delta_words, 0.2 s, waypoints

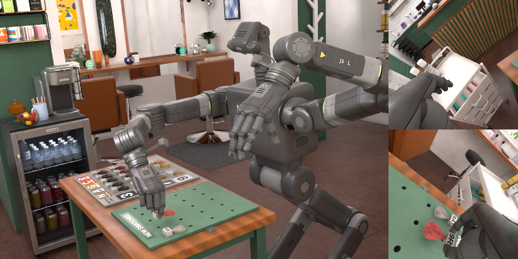R -149 527 1106, 0 100 0, 53 0 -85, 9, tips 15 28 124, 15 62 126, 6 43 68, -10 40 60, -21 39 55. L 110 282 888, 0 100 0, 85 0 53, 96, tips 15 12 123, 21 -106 124, 4 -106 125, -13 -107 122, -28 -104 102. Base. Camera 1430, -2 26 97, 100 8 0

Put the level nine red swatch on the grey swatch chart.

R left 9 up 15 away 48 tipaway 0 close 9t502517495i503482494m500500498r500501498l500500498 L right 0 tipaway 0
